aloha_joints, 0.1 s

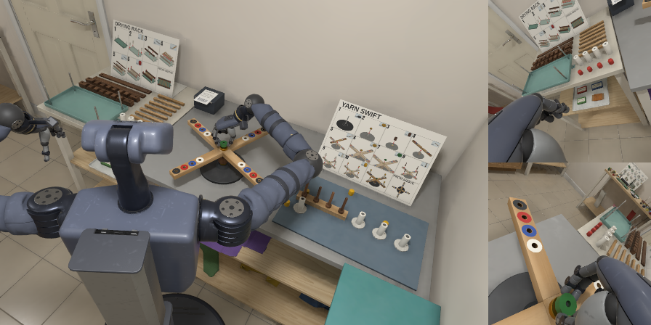R joints 87 48 -80 85 113 -71 -46, 566 -184 137, -1 0 -100, 18 98 0, 22, tips 15 29 124, 24 66 125, 6 65 124, -10 41 63, -21 39 57. L joints 81 98 -50 133 90 -82 37, 380 372 242, 0 0 -100, -100 0 0, 96, tips 15 12 123, 21 -106 124, 4 -106 125, -13 -107 122, -28 -104 102. Torso joints 621. Base. Camera -444 -218 1009, 72 -4 -69, 1 -100 7
[1.407, 1.710, -0.874, 2.313, 1.572, -1.423, 0.640, 1.00, 0.015, 0.012, 0.123, 0.021, -0.106, 0.124, 0.004, -0.106, 0.125, -0.013, -0.107, 0.122, -0.028, -0.104, 0.102, 1.526, 0.838, -1.405, 1.486, 1.979, -1.237, -0.797, 0.22, 0.015, 0.029, 0.124, 0.024, 0.066, 0.125, 0.006, 0.065, 0.124, -0.010, 0.041, 0.063, -0.021, 0.039, 0.057, 0.621, 0.000, 0.000, 0.000]

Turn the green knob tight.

[1.404, 1.713, -0.879, 2.313, 1.570, -1.417, 0.639, 1.00, 0.015, 0.012, 0.123, 0.021, -0.106, 0.124, 0.004, -0.106, 0.125, -0.013, -0.107, 0.122, -0.028, -0.104, 0.102, 1.569, 0.922, -1.473, 1.681, 1.743, -1.043, -0.275, 0.07, 0.017, 0.047, 0.118, 0.023, 0.058, 0.123, 0.006, 0.059, 0.122, -0.010, 0.041, 0.061, -0.020, 0.039, 0.055, 0.622, 0.000, 0.000, 0.001]
